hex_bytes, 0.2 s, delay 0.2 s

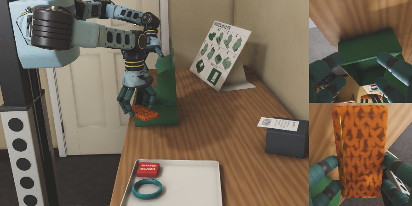R -73 418 1097, 1 100 -1, -82 0 -58, 52, tips 19 -34 130, 19 35 131, -19 35 131, -19 -34 131. L -30 393 1538, 0 82 -57, 96 -15 -22, 40, tips 19 28 131, 19 -28 131, -19 -28 131, -19 28 131. Base. Camera 534, -2 34 94, 100 5 0

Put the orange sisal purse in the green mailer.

6596797F48047EB57FAA4800800800800800800800800800800800800800800800800800800A4C800800800800800800800800800800800800800800800
